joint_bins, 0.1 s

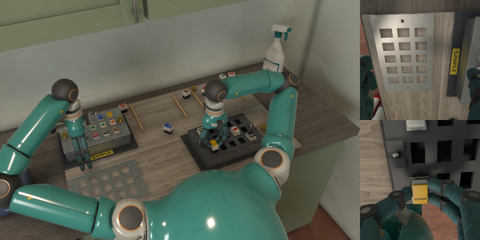R joints 125 72 -52 135 -55 102 8, 312 -148 1012, 1 -1 -100, -1 -100 1, 17, tips 0 -17 145, 12 17 147, -12 17 147. L joints 146 94 -79 111 -57 111 50, 395 290 1091, 0 0 -100, 100 -9 0, 126, tips 0 76 146, 12 -74 147, -12 -74 147. Torso joints 366. Base. Camera -437 275 1880, 70 -28 -66, -39 -92 -3

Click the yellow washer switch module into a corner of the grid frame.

127 128 128 129 127 127 128 4 128 128 128 128 128 128 128 128 128 128 128 128 128 128 128 128 254 128 128 128 128 128 128 128 128 128 128 128 128 128
